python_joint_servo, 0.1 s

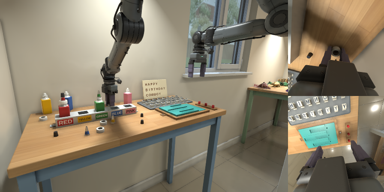R joints -38 -1 2 131 -2 -93 0, 219 -250 205, 0 0 -100, 0 -100 0, 94. L joints 14 -2 -5 55 2 -69 109, 475 202 19, 0 0 -100, 96 28 0, 30. Torso joints 717. Base. Camera -357 476 269, 83 -51 -22, -52 -85 2
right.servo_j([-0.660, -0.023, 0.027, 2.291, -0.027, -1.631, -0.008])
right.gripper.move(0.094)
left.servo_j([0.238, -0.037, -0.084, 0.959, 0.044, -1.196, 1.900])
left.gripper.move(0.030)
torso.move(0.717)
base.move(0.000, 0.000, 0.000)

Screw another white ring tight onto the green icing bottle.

left.servo_j([0.155, -0.048, -0.069, 1.177, 0.143, -1.332, 1.966])
left.gripper.move(0.022)
